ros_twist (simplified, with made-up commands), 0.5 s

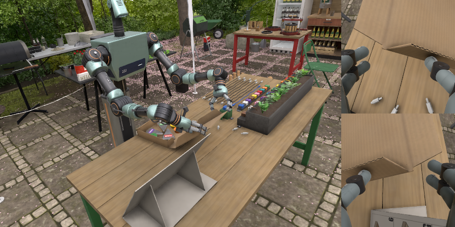R 693 -141 191, 31 65 -69, 94 -8 34, 79, tips 0 -48 146, 12 49 147, -12 49 146. L 685 124 188, 35 -64 -69, -93 -14 -34, 79, tips 0 47 146, 12 -48 146, -12 -49 147. Base. Camera 1219 -948 832, -57 67 -48, 79 61 -8

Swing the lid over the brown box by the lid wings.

right_twist: {linear: {x: -0.161, y: 0.010, z: 0.096}, angular: {x: -0.17, y: -0.17, z: 0.22}}
right_gripper: {position: 0.081}
right_thumb: {thumb_x: 0.000, thumb_y: -0.002, thumb_z: 0.000}
right_index: {index_x: 0.000, index_y: 0.000, index_z: 0.000}
right_middle: {middle_x: 0.000, middle_y: 0.000, middle_z: 0.000}
left_twist: {linear: {x: -0.158, y: -0.019, z: 0.098}, angular: {x: 0.20, y: -0.14, z: -0.21}}
left_gripper: {position: 0.080}
left_thumb: {thumb_x: 0.000, thumb_y: 0.007, thumb_z: 0.000}
left_index: {index_x: 0.000, index_y: 0.000, index_z: 0.000}
left_middle: {middle_x: 0.000, middle_y: 0.000, middle_z: 0.000}
cmd_vel: {linear: {x: 0.000, y: 0.000}, angular: {z: 0.000}}
